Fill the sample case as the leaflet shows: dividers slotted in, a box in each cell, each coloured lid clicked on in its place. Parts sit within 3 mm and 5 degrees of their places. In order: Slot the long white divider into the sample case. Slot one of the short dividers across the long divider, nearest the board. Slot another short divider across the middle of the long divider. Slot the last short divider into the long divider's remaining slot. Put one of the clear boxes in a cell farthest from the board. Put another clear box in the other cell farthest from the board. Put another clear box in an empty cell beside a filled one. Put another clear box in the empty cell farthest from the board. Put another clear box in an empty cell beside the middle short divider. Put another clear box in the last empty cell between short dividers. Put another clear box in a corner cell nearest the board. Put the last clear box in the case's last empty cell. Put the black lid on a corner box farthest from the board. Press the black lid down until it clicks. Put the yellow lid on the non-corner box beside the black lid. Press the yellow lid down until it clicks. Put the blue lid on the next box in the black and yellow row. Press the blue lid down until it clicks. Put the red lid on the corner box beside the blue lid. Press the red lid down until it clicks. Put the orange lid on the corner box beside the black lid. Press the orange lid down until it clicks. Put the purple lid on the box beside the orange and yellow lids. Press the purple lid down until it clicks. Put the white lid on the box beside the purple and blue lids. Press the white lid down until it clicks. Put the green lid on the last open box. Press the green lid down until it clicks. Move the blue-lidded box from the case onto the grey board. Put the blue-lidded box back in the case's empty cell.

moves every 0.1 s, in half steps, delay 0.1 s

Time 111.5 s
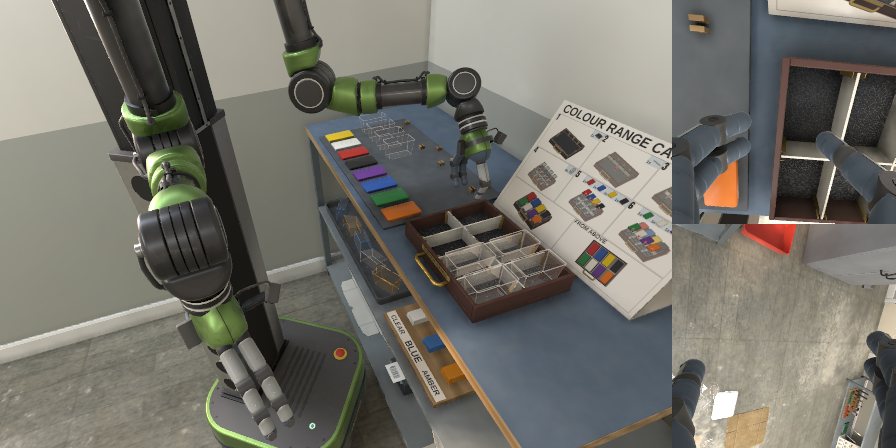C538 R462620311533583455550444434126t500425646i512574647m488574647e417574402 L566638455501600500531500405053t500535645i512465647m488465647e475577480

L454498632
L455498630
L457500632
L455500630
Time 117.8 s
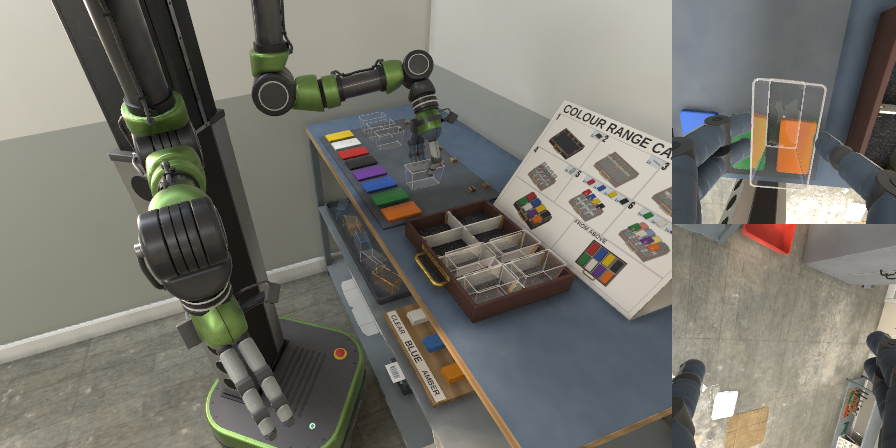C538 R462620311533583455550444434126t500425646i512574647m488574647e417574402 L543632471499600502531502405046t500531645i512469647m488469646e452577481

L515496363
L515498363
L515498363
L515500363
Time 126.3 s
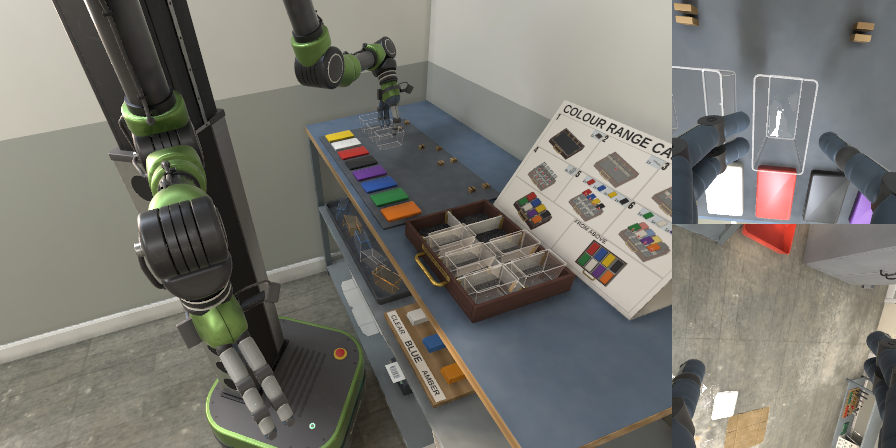C538 R462620312533583455550444434126t500425646i512574647m488574647e417574402 L529644563499600501531501405056t500537645i512464647m488464646e479574506

hold
hold
hold
hold
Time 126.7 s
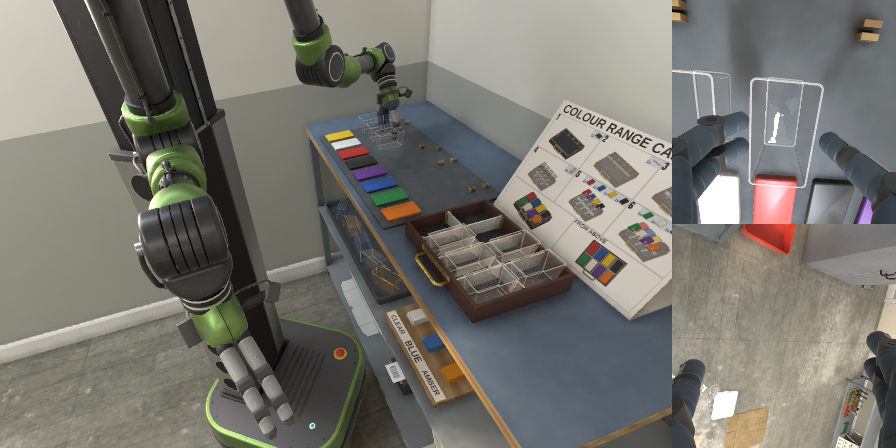C538 R462620312533583455550444434126t500425646i512574647m488574647e417574402 L529647563500600500531500405057t500538645i512464647m488464646e479573507

L498500499
Lt500495500i500505500m500505500
hold
Li500505500
Lt500499500i500501500m500501500
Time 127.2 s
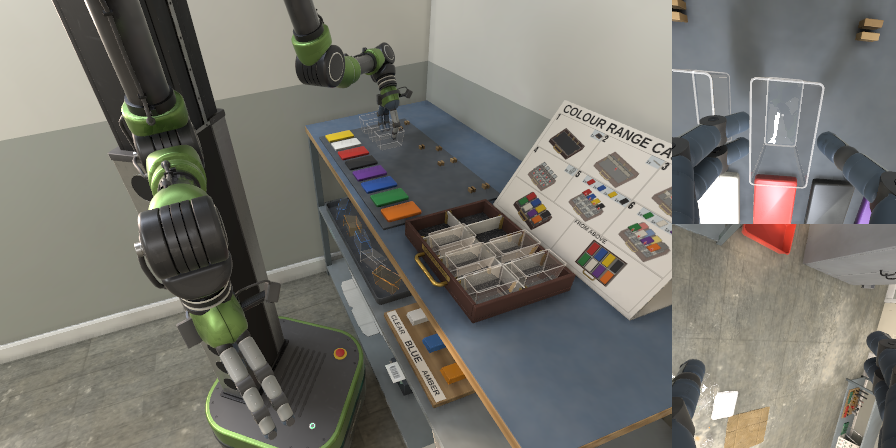C538 R462620312533583455550444434126t500425646i512574647m488574647e417574402 L529647563500600500531500405051t500535645i512467647m488467646e479573507

Lt500495500i500504500m500503500
Lt500491499i500507499m500506499
Lt500489498i500508498m500508499
Lt500491498i500508498
L498490499503500502500t500490498i500510498m500510498
L500474497510500503500
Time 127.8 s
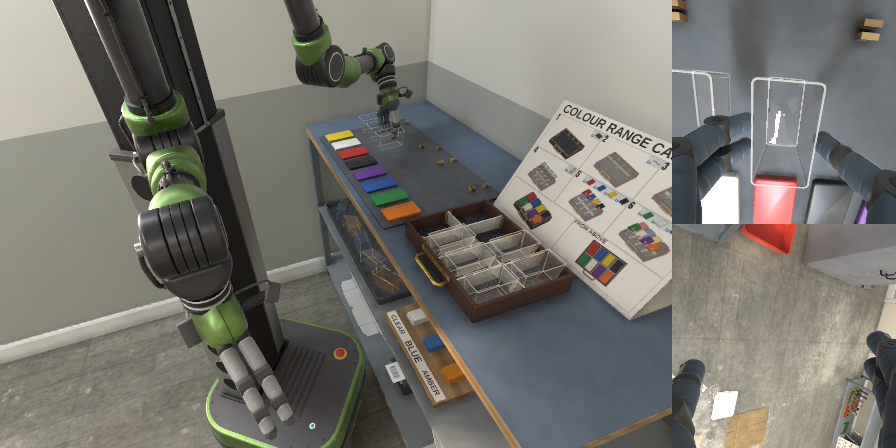C538 R462620312533583455550444434126t500425646i512574647m488574647e417574402 L529647563500600500531500405046t500531645i512469646m488469646e479573507

L503456485518500506500m500509498
L511440461523500506500
L519442430520500507500i500508499m500508499
L529458398510500503500
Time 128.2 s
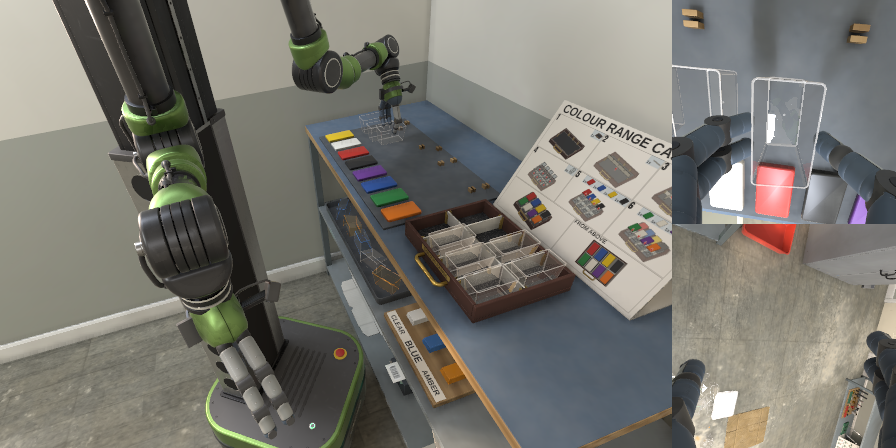C538 R462620312533583455550444434126t500425646i512574647m488574647e417574402 L530640560497599510531511406045t500532645i512469646m488469646e477575502

L536476378496500499500t500491499
L540486369485500494500
L542490367480500493500t500492499
L543492366480500493500i500507499m500507499
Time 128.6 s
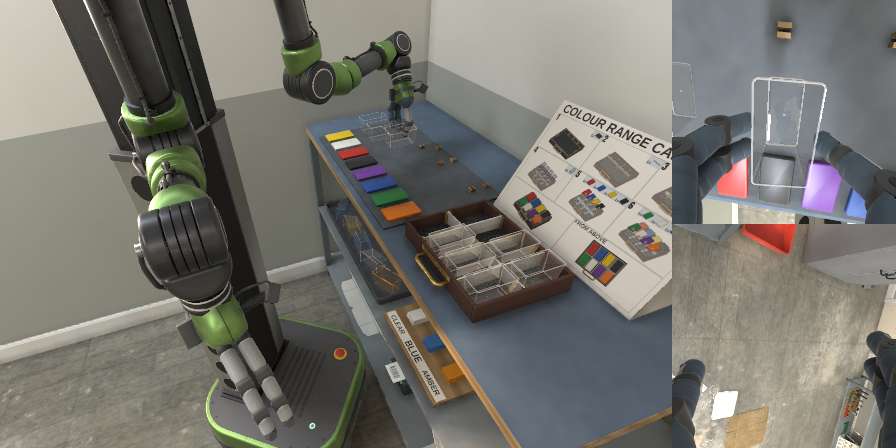C538 R462620311533583455550444434126t500425646i512574647m488574647e417574402 L537635540497600509531509405046t500532645i512469647m488469647e473577491

L543492366484500495500t500493499i500506499m500505499
L542492363t500494499i500505499
L542492363t500495499
L543492361i500504499m500504499
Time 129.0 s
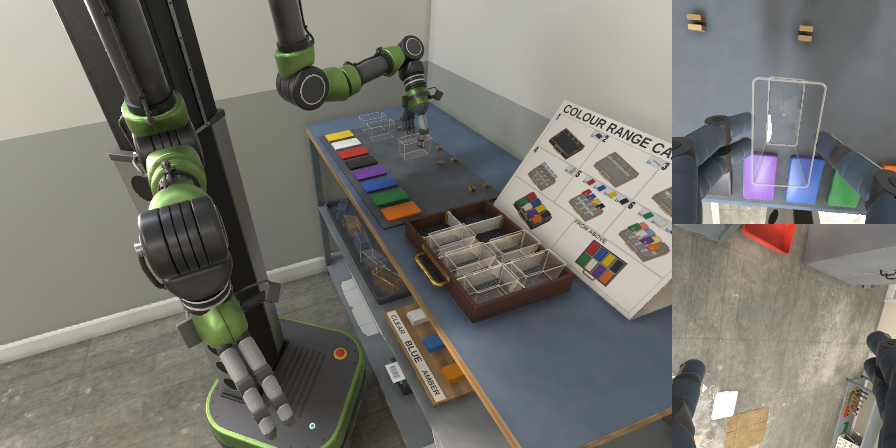C538 R462620312533583455550444434126t500425646i512574647m488574647e417574402 L545634517499600501531502405046t500532646i512469647m488469647e469578485

L543492361
L542492363t500494499i500505499m500505499
L544492364t500493498i500506499m500506499
L544492364t500492498i500507499
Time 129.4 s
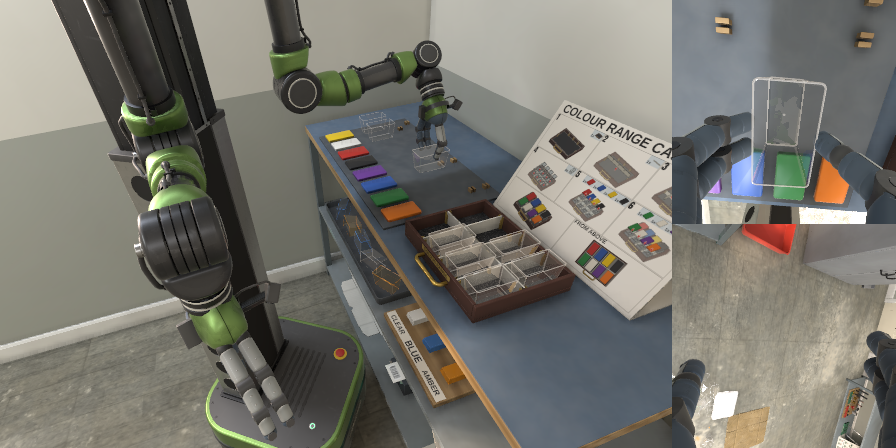C538 R462620311533583455550444434126t500425646i512574647m488574647e417574402 L552633494499600501531502405046t500532645i512469647m488469646e466578483

L545492362
L545492362m500507499
L545492362t500491499i500508499m500508499
L545494362
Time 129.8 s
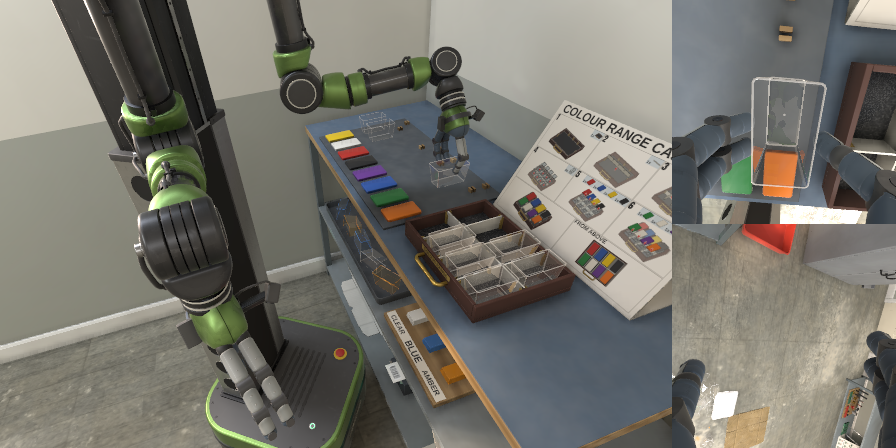C538 R462620311533583455550444434126t500425646i512574647m488574647e417574402 L560632471499600501531502405046t500532645i512469647m488469646e468578482

L545496362500500497500t500491498
L545500362t500492498i500507498m500507498
L544504364t500493499i500506499m500505499
L543508366t500494499i500505499
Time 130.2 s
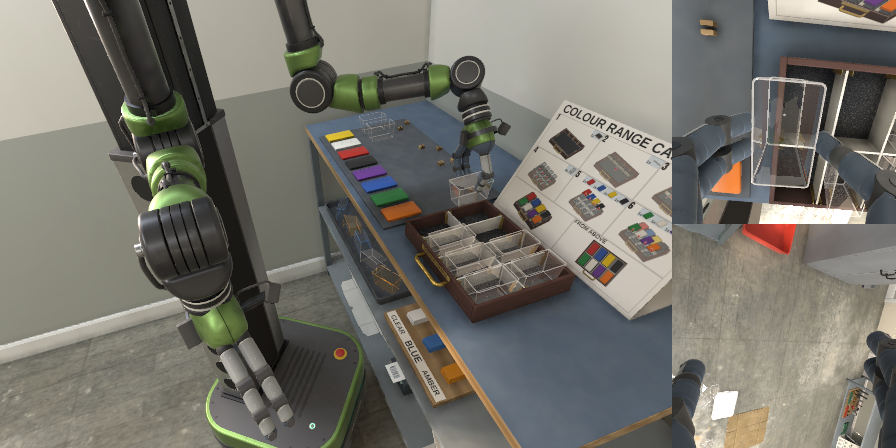C538 R462620311533583455550444434126t500425646i512574647m488574647e417574402 L568631448500600502531502405046t500532645i512469647m488469647e476577480

L538512379
L530514403t500493499i500506499m500506499
L520512435
L512506467t500492498
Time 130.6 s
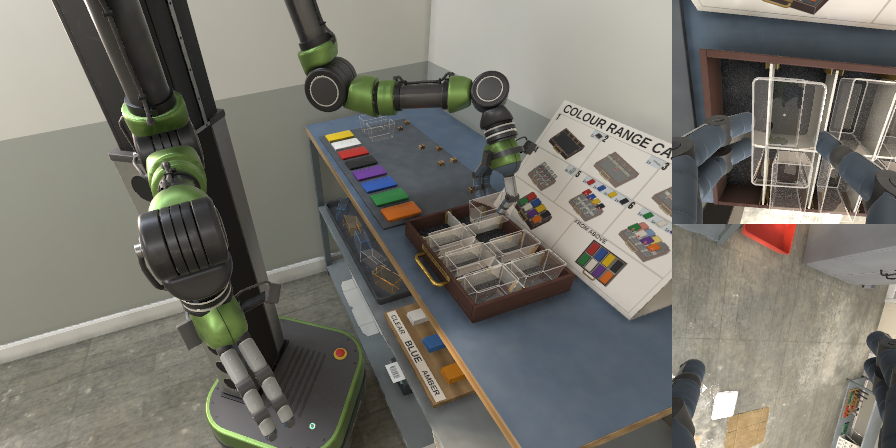C538 R462620311533583455550444434126t500425646i512574647m488574647e417574402 L574634429500600502531502405046t500532645i512469647m488469646e486575474

hold
hold
hold
Li500507499m500507499
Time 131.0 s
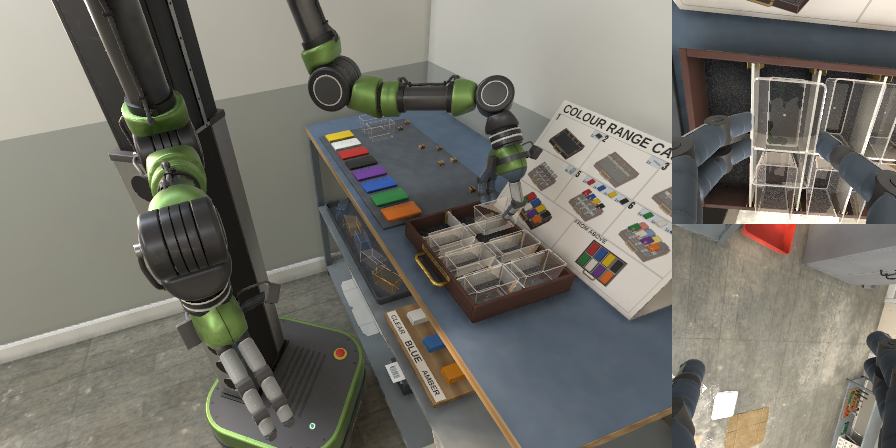C538 R462620311533583455550444434126t500425646i512574647m488574647e417574403 L575634426500600501531501405046t500532645i512469647m488469647e489574472

Lt500491499
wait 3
Lt500493499
Lt500494499i500506499m500506499
Li500505499m500505499
Lt500495499
hold
L498502503
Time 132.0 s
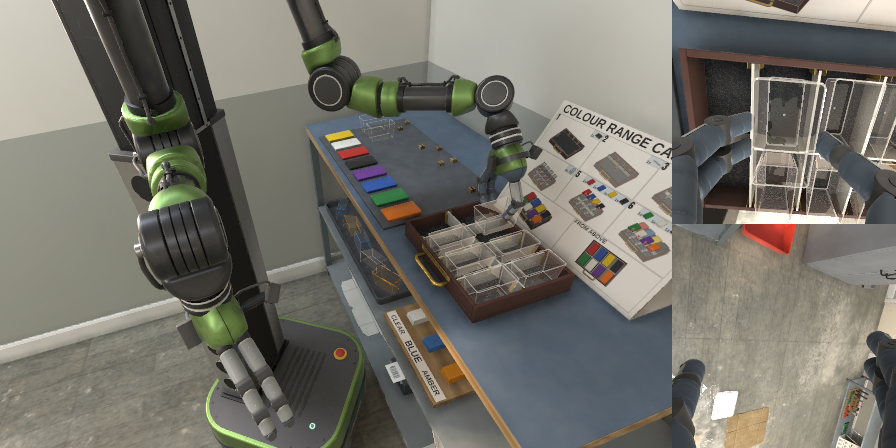C538 R462620311533583455550444434126t500425646i512574647m488574647e417574402 L575634426500600501531501405046t500532645i512469647m488469647e489574473

L495514504499500502500t500494499
L495530504499502502500t500493499
L495544504497502500500
L496552502
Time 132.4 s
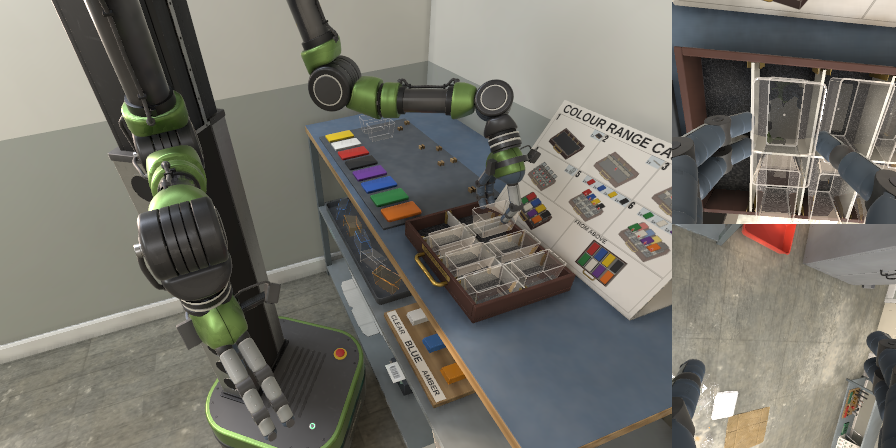C538 R462620311533583455550444434126t500425646i512574647m488574647e417574402 L575638427500600501531501405046t500532645i512469647m488469647e489574473

L496548502
L497538500
L500520500500500500500
hold
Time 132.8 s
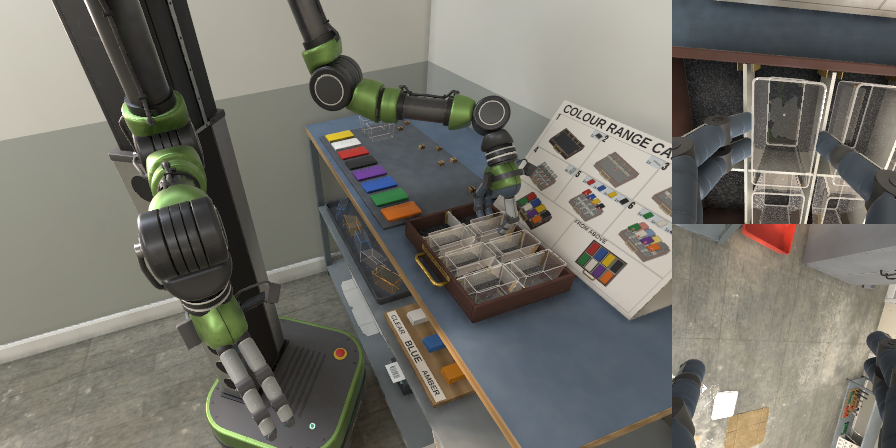C538 R462620311533583455550444434126t500425646i512574647m488574647e417574402 L575645427500600500530500405046t500532645i512469647m488469647e490574473

L499502502
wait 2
Lt500497500i500503500m500503500
Lt500499500i500500501m500500501
L497500500t500502500i500498500m500498500
Lt500503500i500497500m500497500
hold
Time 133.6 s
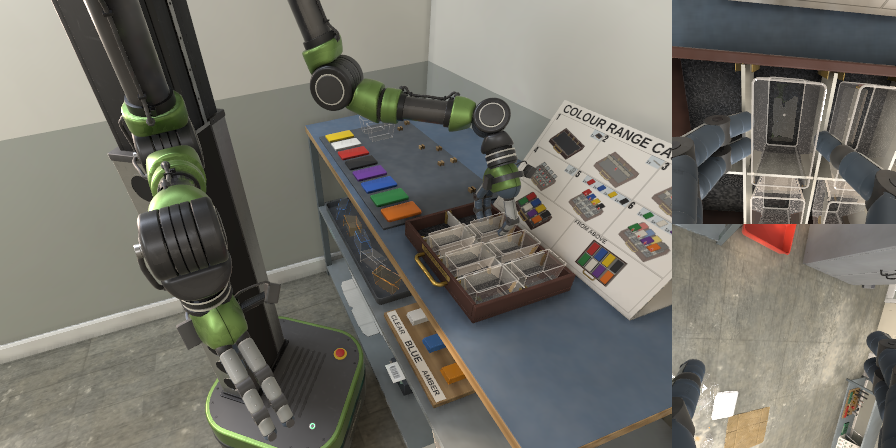C538 R462620311533583455550444434126t500425646i512574647m488574647e417574402 L575646427499600500530500405049t500533646i512468647m488468647e490574472

hold
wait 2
L499488502
L499468502
L493454520
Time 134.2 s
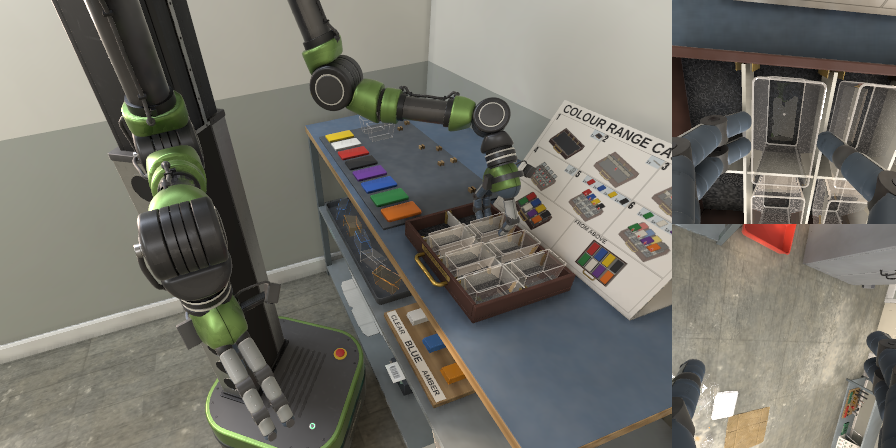C538 R462620311533583455550444434126t500425646i512574647m488574647e417574402 L575645427500600500530500405053t500535646i512466647m488466647e490574472

L480454555
L469464591502500501500
L461478615
L458490627
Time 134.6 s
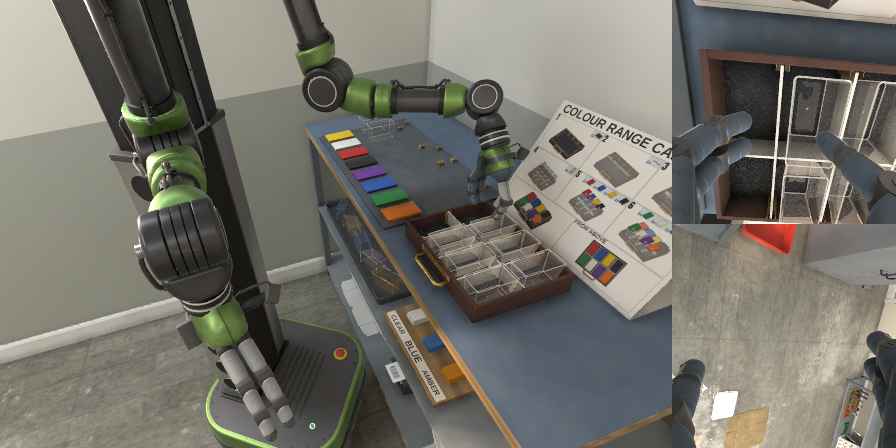C538 R462620311533583455550444434126t500425646i512574647m488574647e417574403 L572638436500600500530500405053t500535646i512466647m488466647e485575476

L455498630502500501500
L455500630504500501500
L456498629
L456498629
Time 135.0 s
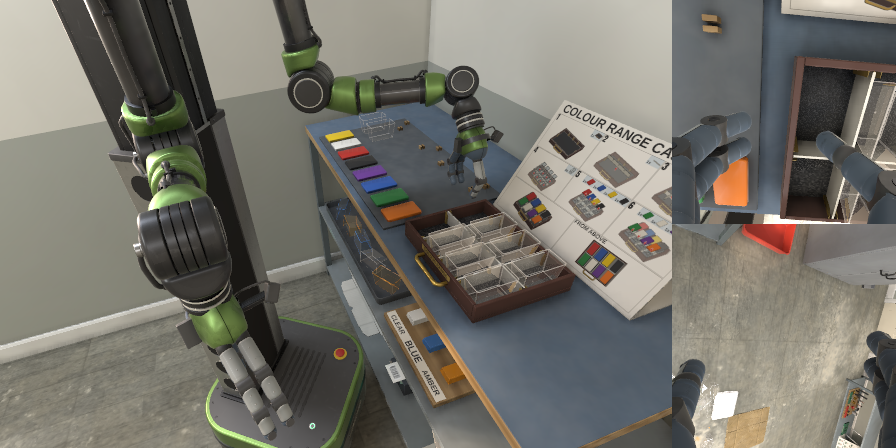C538 R462620311533583455550444434126t500425646i512574647m488574647e417574402 L564638458499600501531501405053t500535646i512466647m488466647e474577481

L455498630504500501500
L454500632
L457500632
L457500632503500502500
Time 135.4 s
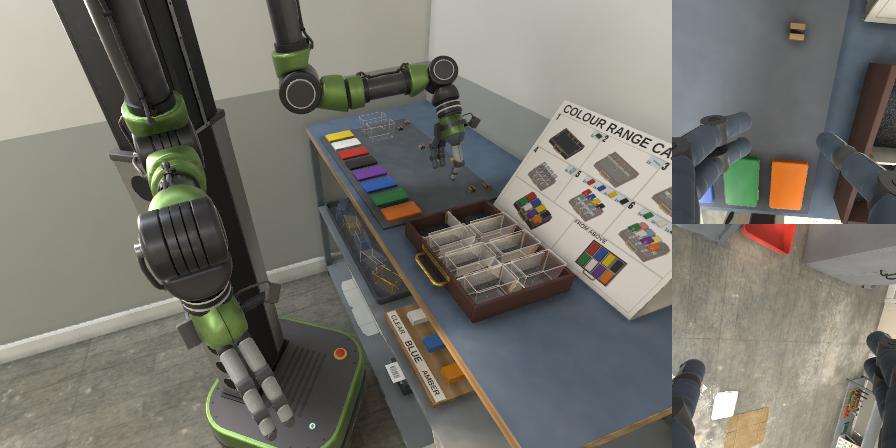C538 R462620311533583455550444434126t500425646i512574647m488574647e417574402 L557638480499600502531502405053t500535646i512466647m488466647e467578482

L457498632
L457498632504500501500
L456498633504498501500
L456500633
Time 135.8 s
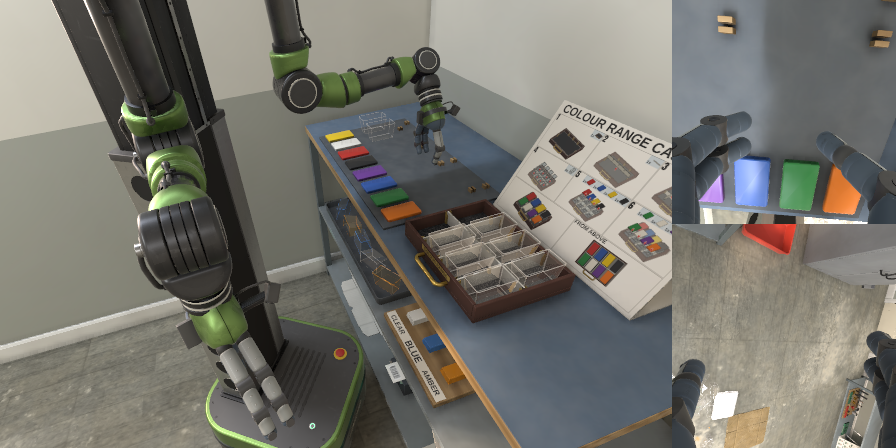C538 R462620311533583455550444434126t500425646i512574647m488574647e417574402 L550637502499600503531503405053t500535646i512466647m488466647e466578483

L457500632505500504500
L457500632
L457498632
L456498633506500502500
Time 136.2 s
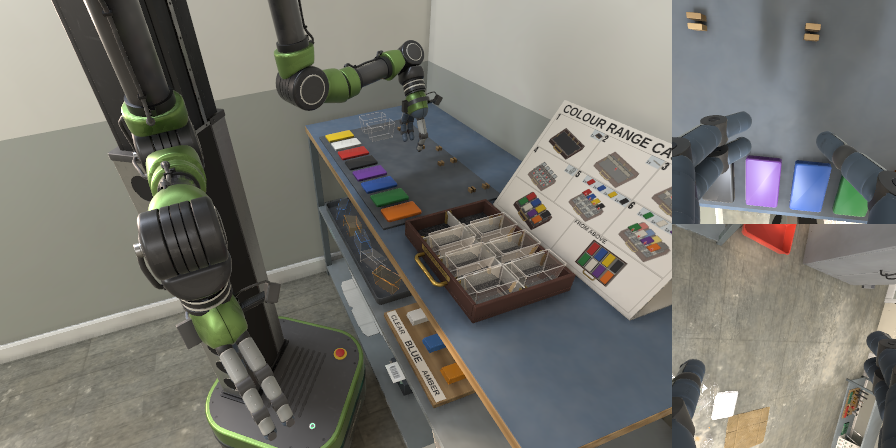C538 R462620311533583455550444434126t500425646i512574647m488574647e417574402 L542637524498600504531505405053t500535646i512466647m488466647e468578485

L457498632510500503500
L455498630512500504500
L457498632515500506500
L457498632514498505500
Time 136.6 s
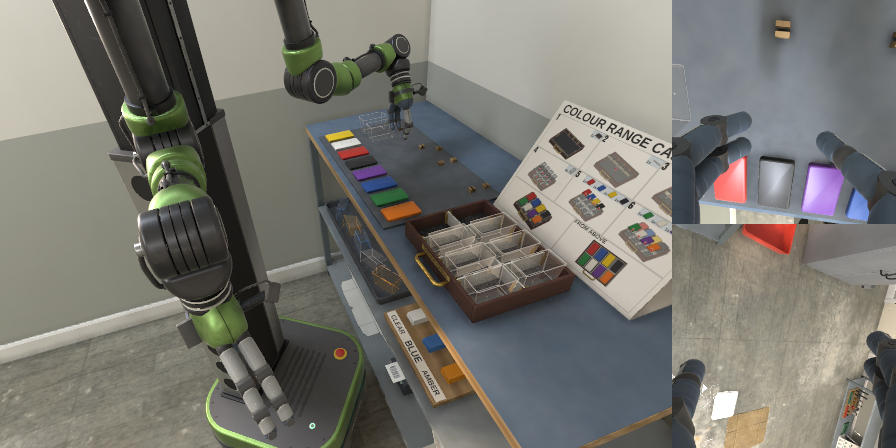C538 R462620312533583455550444434126t500425646i512574647m488574647e417574402 L535637546497600509531509405053t500535646i512466647m488466647e473577492

L457498632512500504500
L456498629
L456498626502500501500
L462496608496500499500
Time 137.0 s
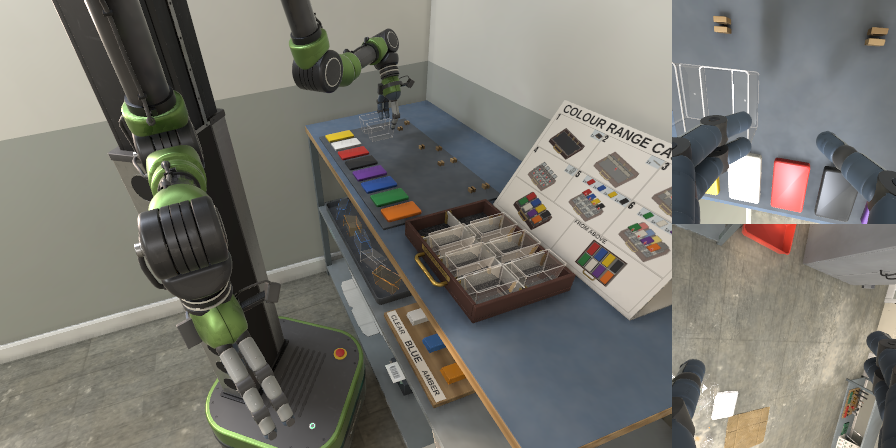C538 R462620312533583455550444434126t500425646i512574647m488574647e417574402 L527638568496599514531515406053t500535646i512466647m488466647e478575502

L471496581490498497500
L482496549491500496500
hold
L495496506498500499500
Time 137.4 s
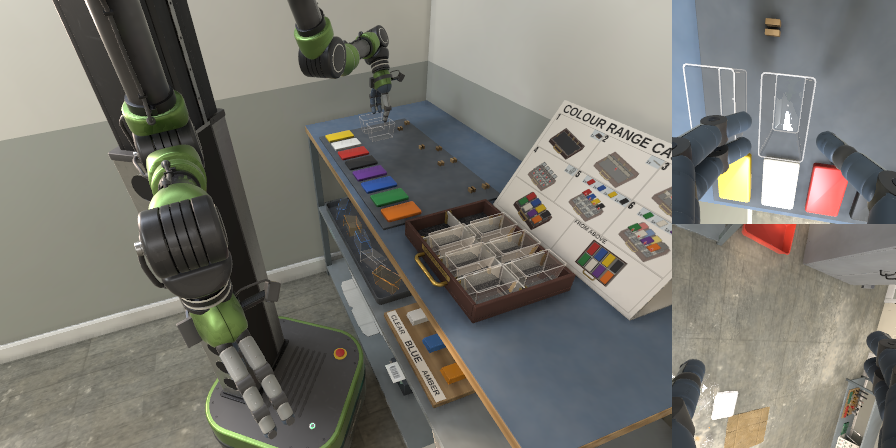C538 R462620312533583455550444434126t500425646i512574647m488574647e417574402 L523637581497600509531509405053t500535646i512466647m488466647e481570515

hold
L498498499
hold
L498502499t500502500i500498500m500498500
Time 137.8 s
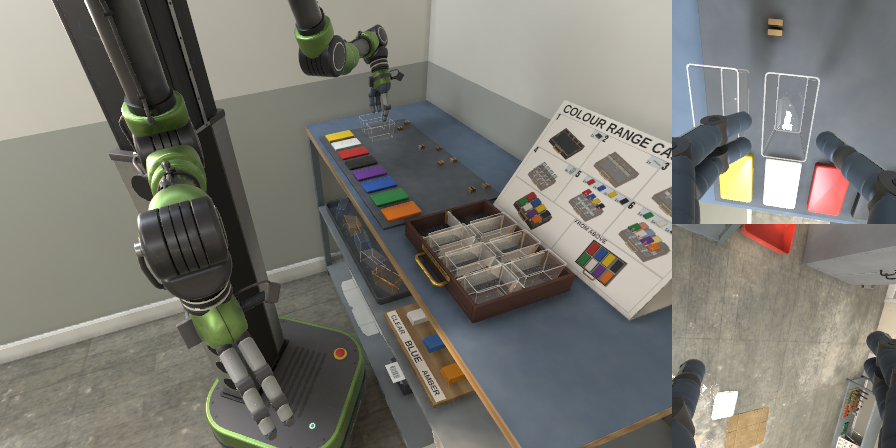C538 R462620312533583455550444434126t500425646i512574647m488574647e417574402 L523637581497600509531509405053t500535646i512466647m488466647e481570517

L498510499496500499500
L498522499492500497500t500502500m500498500
L498534499488500496500
L498540499486500495500
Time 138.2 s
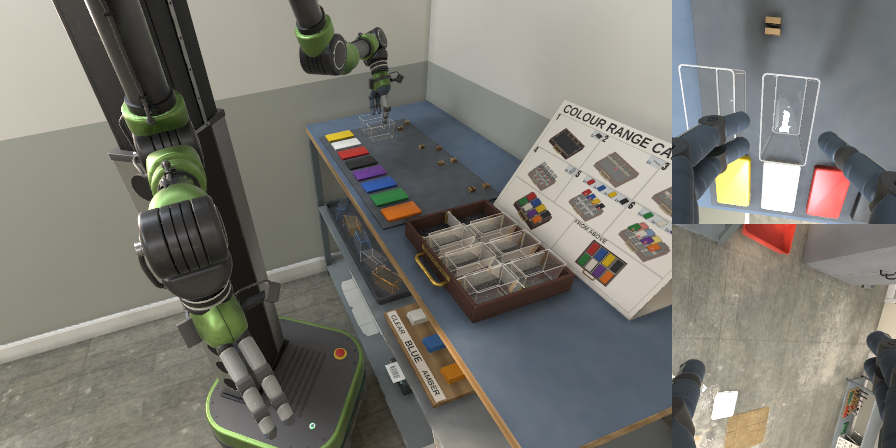C538 R462620312533583455550444434126t500425646i512574647m488574647e417574402 L523640581498600506531506405056t500537646i512464647m488464647e481569518

L497538498
L498530499
L497518498498500499500
hold
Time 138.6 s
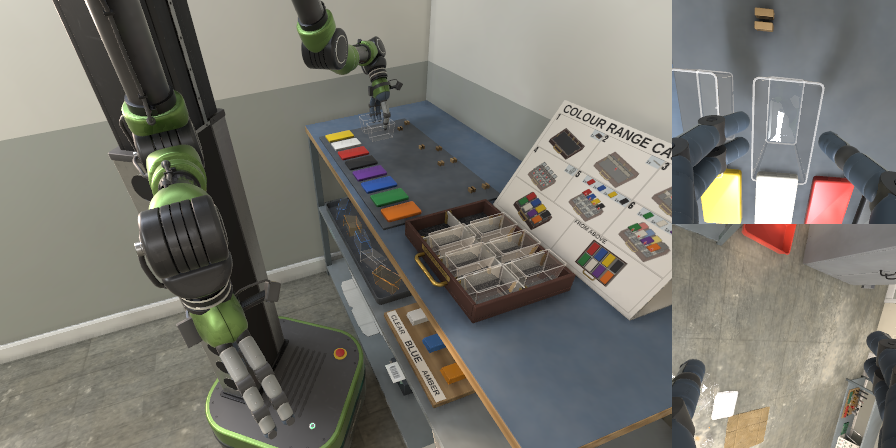C538 R462620312533583455550444434126t500425646i512574647m488574647e417574402 L523646581500600500531500405056t500537646i512464647m488464647e482567522

hold
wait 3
L500498497
hold
L498498496
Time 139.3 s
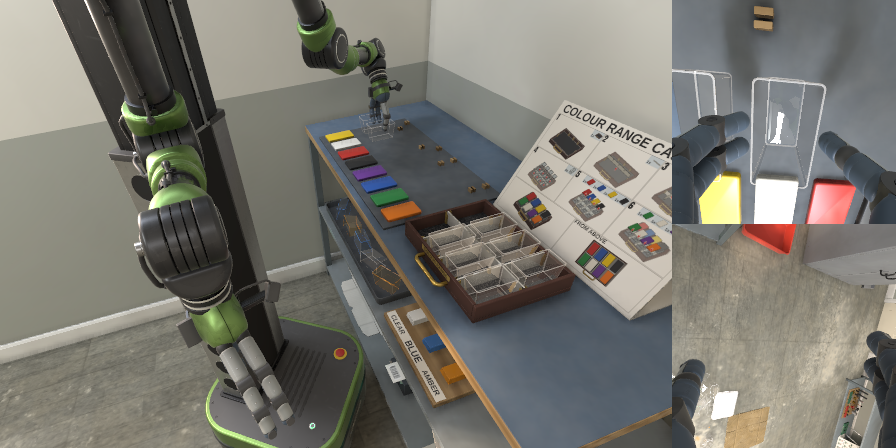C538 R462620312533583455550444434126t500425646i512574647m488574647e417574402 L523647581500600500531500405056t500537646i512464647m488464647e483567523

hold
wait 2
Lt500496500i500505500m500504500
Lt500495500m500505500
Lt500495500i500505500m500505500
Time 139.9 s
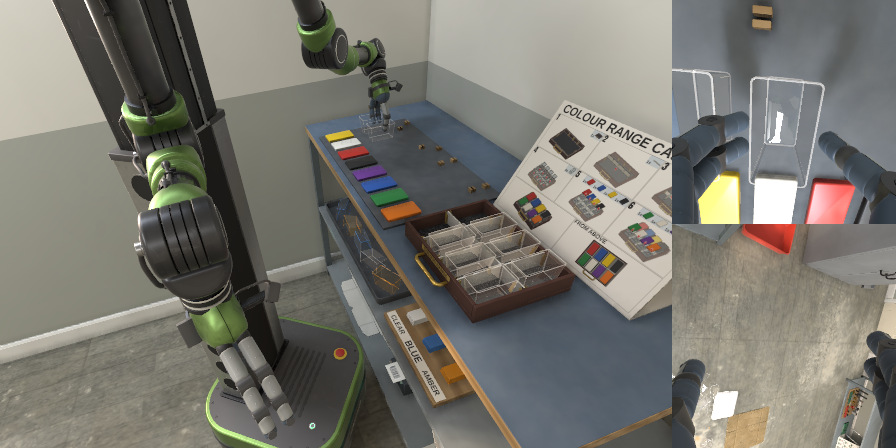C538 R462620312533583455550444434126t500425646i512574647m488574647e417574402 L523647581500600500531500405056t500537646i512465647m488464647e482567522

Li500502499m500502499
L498496499t500494499i500505499m500505499
L500482497506500502500t500490497i500508498m500508498
L499468494512500504500t500489497i500509498m500509498
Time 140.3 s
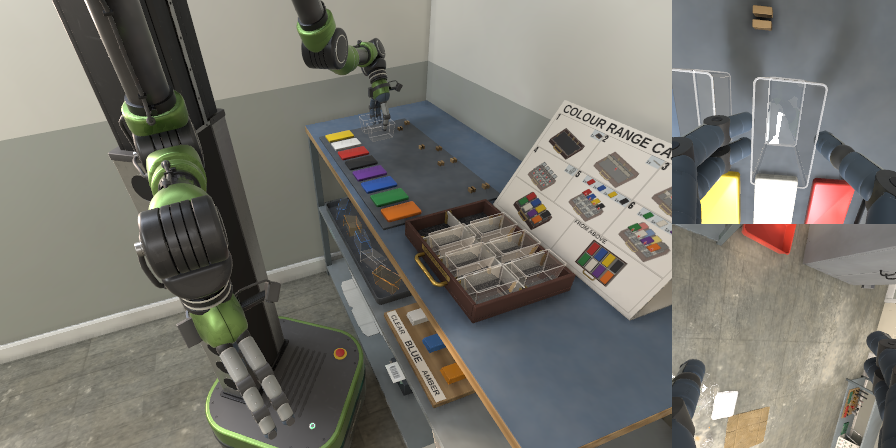C538 R462620312533583455550444434126t500425646i512574647m488574647e417574402 L523647581500600500531500405048t500533646i512468647m488468646e482567522

L501452486524500508500t500489497i500509498
L502446470530500509500t500490498
L507452436527500510500i500509498
L510466404518500506500
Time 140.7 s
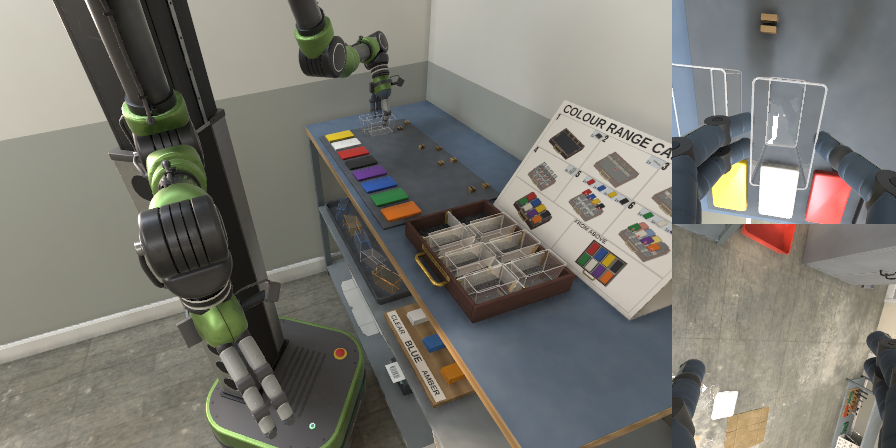C538 R462620312533583455550444434126t500425646i512574647m488574647e417574402 L523640580496599511531512406045t500531645i512469646m488469646e480571514

L513480379510500503500
L516488368
L515492363498500499500
L515492363492500497500
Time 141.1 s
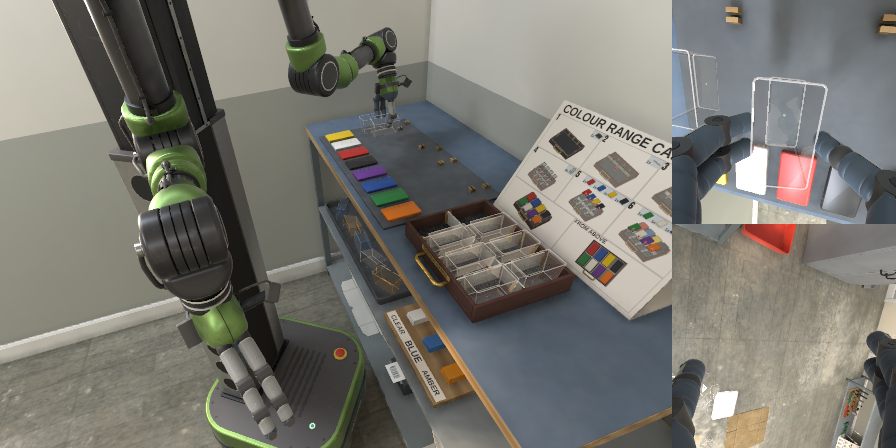C538 R462620312533583455550444434126t500425646i512574647m488574647e417574402 L526636562493598520531521407045t500531645i512469646m488469646e474576497

L515494363488500496500
L515492363482500494500
L515494363477500494500
L517492364474500491500
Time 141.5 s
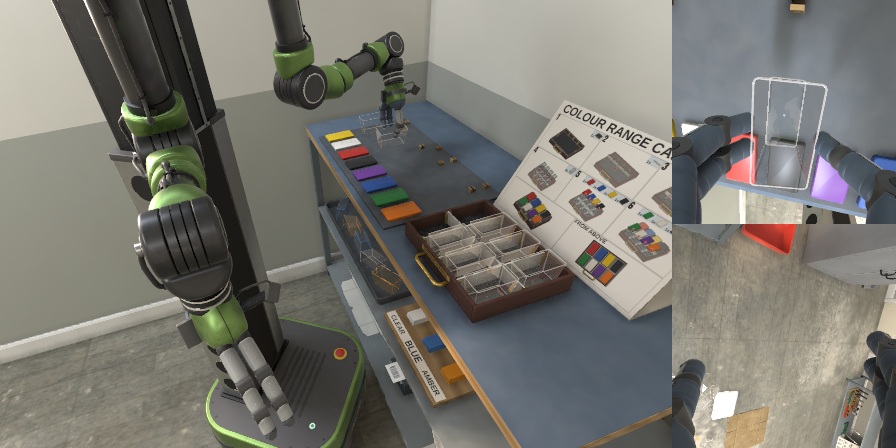C538 R462620312533583455550444434126t500425646i512574647m488574647e417574402 L529635539495599515531516406045t500531645i512469646m488469646e467578485

L517494364477500494500
L517492364482500494500
L515494363
L516494361
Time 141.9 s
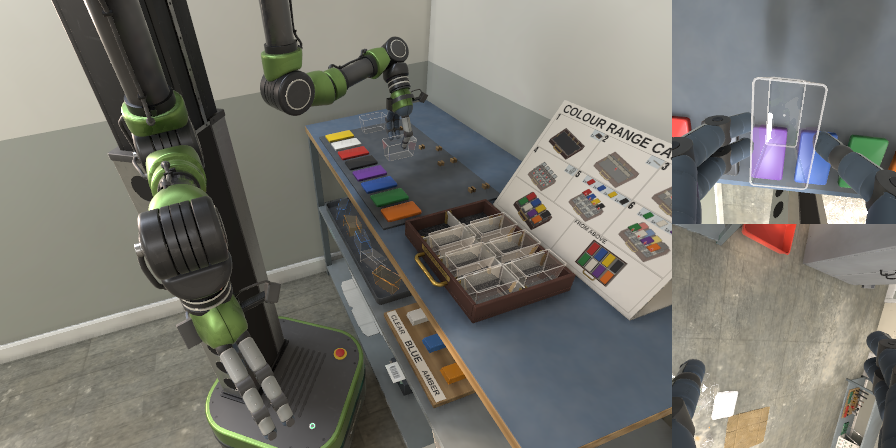C538 R462620311533583455550444434126t500425646i512574647m488574647e417574402 L532634516499600503531504405045t500531645i512469646m488469646e459578478

L516494361
L516492361
L518494362
L518494362
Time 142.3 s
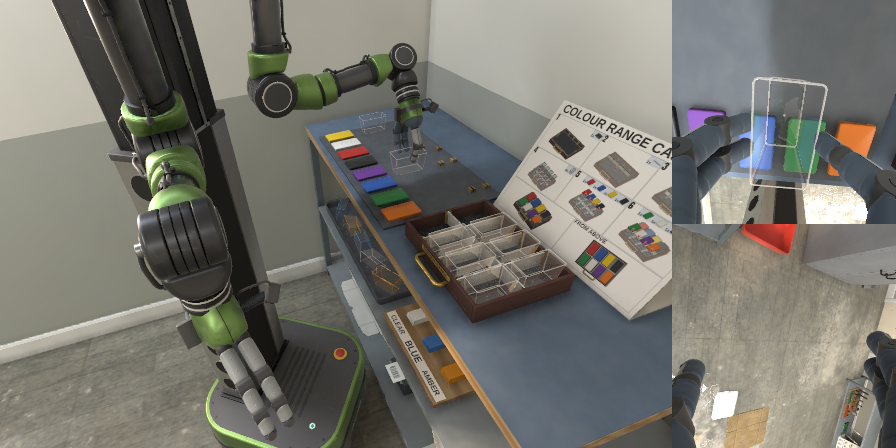C538 R462620311533583455550444434126t500425646i512574647m488574647e417574402 L536632492499600502531502405045t500531645i512469646m488469646e450577477

L518494362
L519494361
L517498360
L519502361498500499500
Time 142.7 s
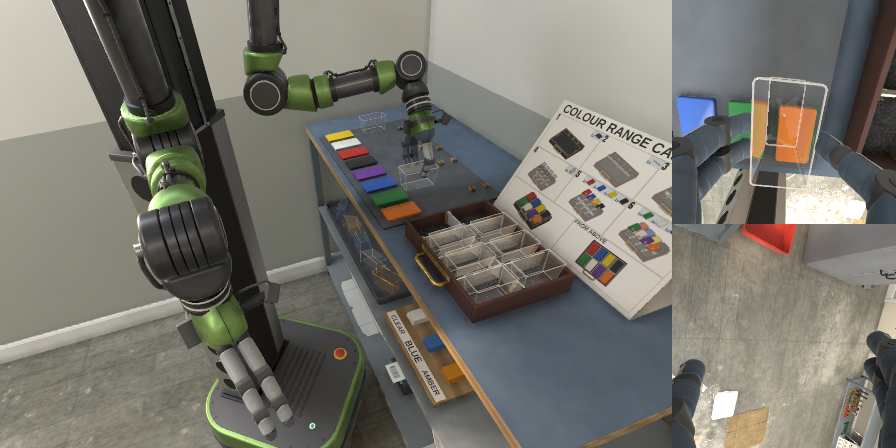C538 R462620311533583455550444434126t500425646i512574647m488574647e417574402 L539632469499600502531502405045t500531645i512469646m488469646e448577481

L518508362
L519514368
L515514387
L512512415
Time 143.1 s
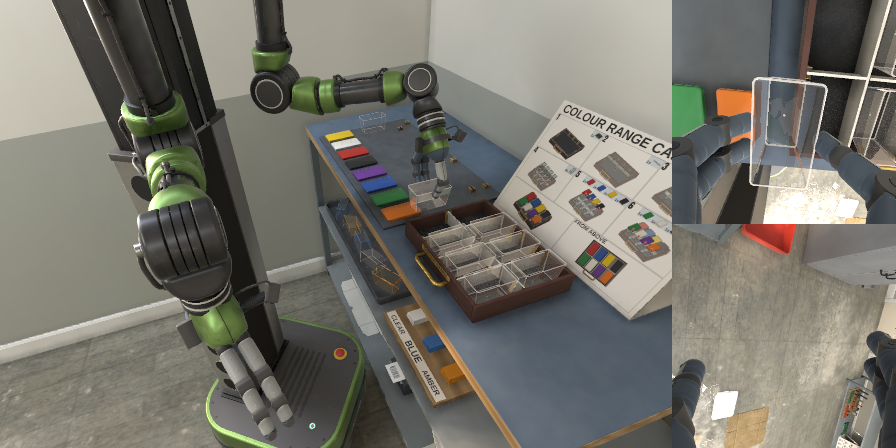C538 R462620311533583455550444434126t500425646i512574647m488574647e417574402 L542633446499600502531502405045t500531645i512469646m488469646e454577485

L507506449
hold
hold
hold
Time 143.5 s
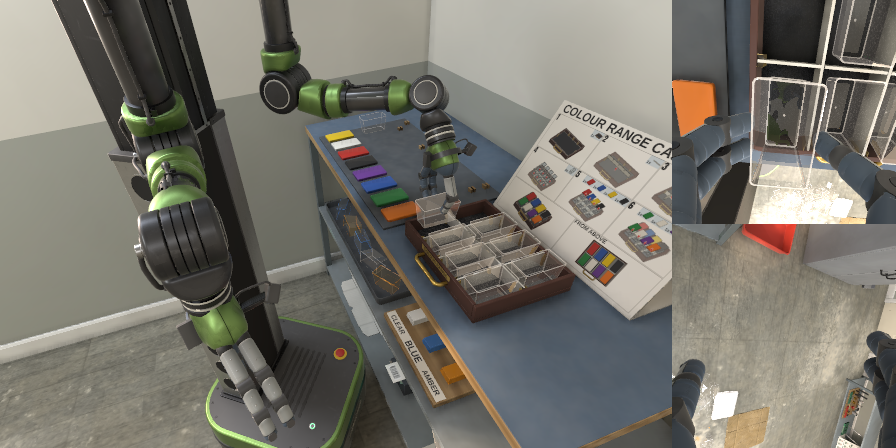C538 R462620311533583455550444434126t500425646i512574647m488574647e417574402 L544634435499600502531502405045t500531645i512469646m488469646e459578484

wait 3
L499500502
hold
L498500503
hold
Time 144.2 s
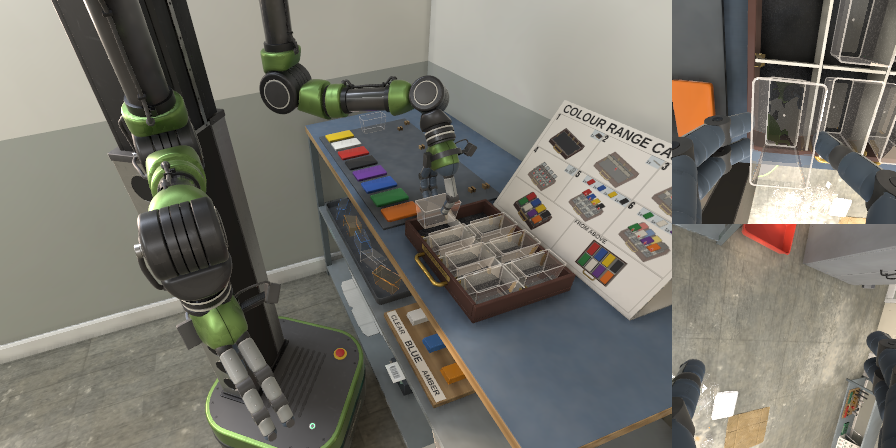C538 R462620311533583455550444434126t500425646i512574647m488574647e417574402 L544634435499600501531501405045t500531645i512469646m488469646e459578484

hold
hold
L499514502
L499532502
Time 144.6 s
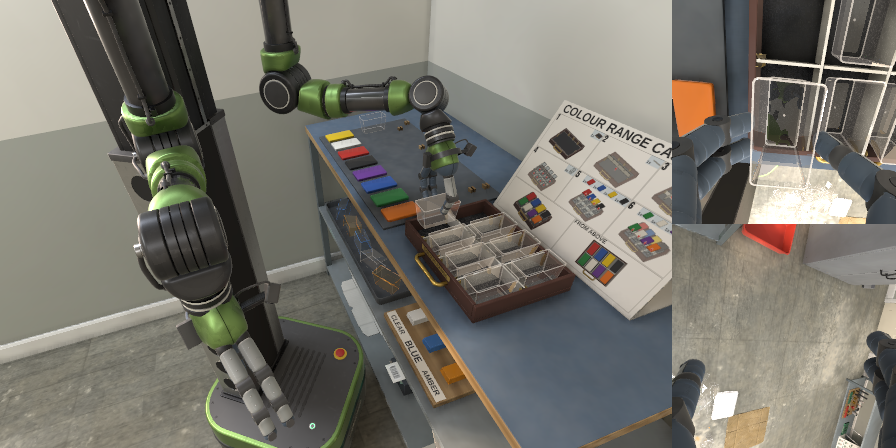C538 R462620311533583455550444434126t500425646i512574647m488574647e417574402 L544635435499600501531501405045t500531645i512469646m488469646e459578484

L498548503500498500500
L496554502
L496548502
L497536500
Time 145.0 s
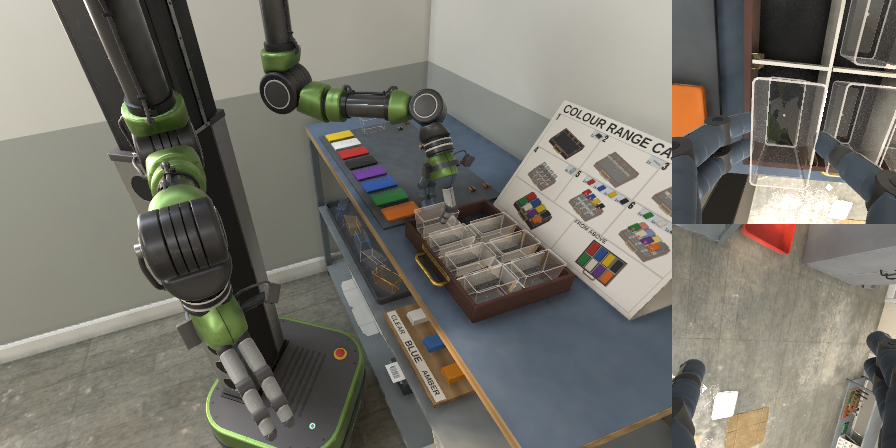C538 R462620311533583455550444434126t500425646i512574647m488574647e417574402 L544642435499600501532501405045t500531645i512469646m488469646e459578484

L499520502
hold
L499502502498500499500
hold
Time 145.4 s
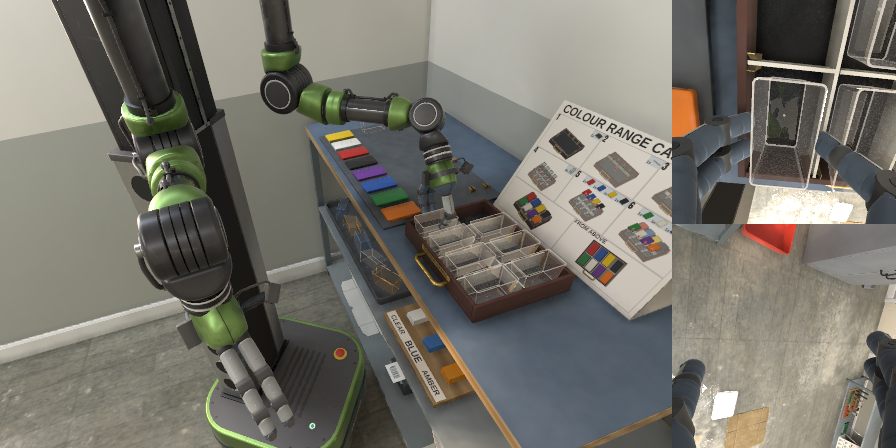C538 R462620311533583455550444434126t500425646i512574647m488574647e417574402 L544646435499600501532501405045t500531645i512469646m488469646e459578484

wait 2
Lt500495499i500505499m500505499
Lt500499500i500500501m500500501
Lt500502500i500498500m500498500
Lt500502500i500497500m500497500
Lt500502500
hold
L497486500
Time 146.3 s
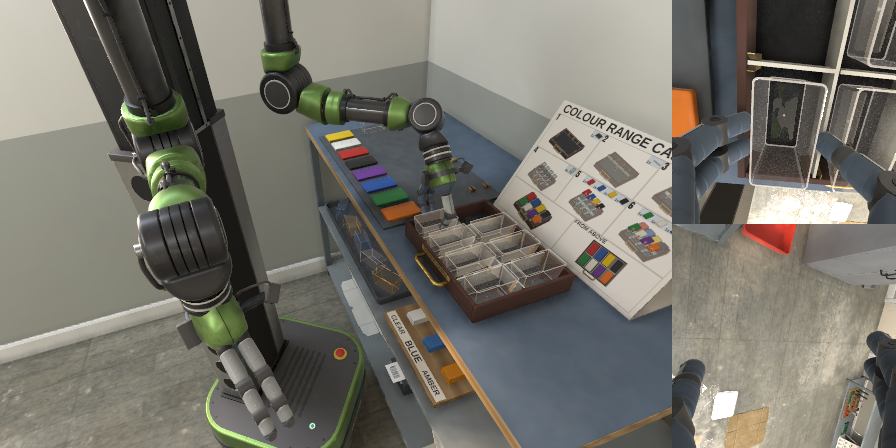C538 R462620311533583455550444434126t500425646i512574647m488574647e417574402 L544646435500600501532501405050t500534645i512467647m488466646e459578484

L499464502t500501500
L495452524
L490454562
L483466599
